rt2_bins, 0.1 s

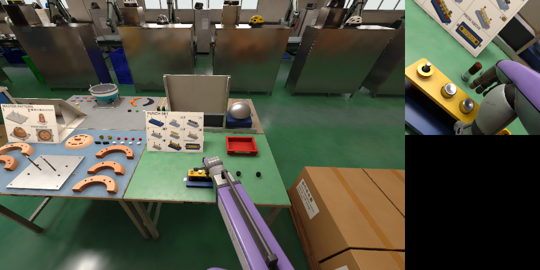R 620 262 95, -1 3 -100, 97 24 0, 60, tips 15 10 122, 21 85 123, 4 85 123, -12 86 120, -28 86 105. Base. Camera 39 187 894, 74 13 -66, 17 -98 0

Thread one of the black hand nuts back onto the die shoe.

0 131 121 137 128 128 138 91 128 128 128 128 128 128 128 128 128 128 128 128 128 128 128 128 128 128
